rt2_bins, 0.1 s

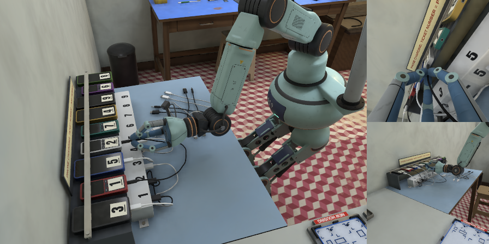R 657 257 111, 100 7 0, -1 10 -100, 0, tips 0 -7 146, 6 4 146, -7 4 147. Base. Camera 659 833 672, -18 -73 -66, -97 24 0

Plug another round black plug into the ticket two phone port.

0 128 128 128 128 128 128 255 128 129 127 127 127 127 124 129 130 128 128 128
